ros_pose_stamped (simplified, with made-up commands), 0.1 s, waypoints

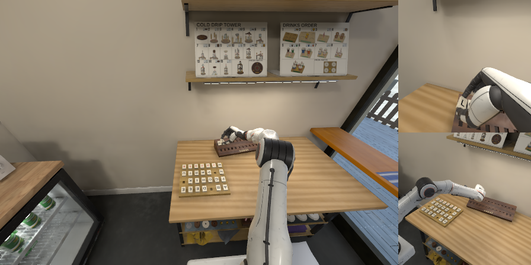R 860 -99 151, 19 57 -80, 97 1 24, 17, tips 21 40 176, 21 94 178, 9 64 88, -14 60 80, -31 59 72. Base. Camera 31 149 805, 82 -6 -57, -7 -100 0
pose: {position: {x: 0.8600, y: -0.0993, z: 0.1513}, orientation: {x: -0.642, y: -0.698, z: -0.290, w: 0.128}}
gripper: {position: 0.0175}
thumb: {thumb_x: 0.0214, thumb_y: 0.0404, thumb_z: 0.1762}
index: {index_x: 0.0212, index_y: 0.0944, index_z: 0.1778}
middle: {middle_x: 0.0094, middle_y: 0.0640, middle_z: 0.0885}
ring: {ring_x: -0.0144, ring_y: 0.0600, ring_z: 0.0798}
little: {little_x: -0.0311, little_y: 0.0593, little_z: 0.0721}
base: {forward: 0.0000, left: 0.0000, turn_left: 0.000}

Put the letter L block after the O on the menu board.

pose: {position: {x: 0.8978, y: -0.1321, z: 0.1413}, orientation: {x: -0.637, y: -0.737, z: -0.212, w: -0.079}}
gripper: {position: 0.0017}
thumb: {thumb_x: 0.0224, thumb_y: 0.0523, thumb_z: 0.1733}
index: {index_x: 0.0226, index_y: 0.0820, index_z: 0.1751}
ring: {ring_x: -0.0146, ring_y: 0.0597, ring_z: 0.0800}
little: {little_x: -0.0302, little_y: 0.0587, little_z: 0.0720}
base: {forward: 0.0001, left: 0.0000, turn_left: 0.000}
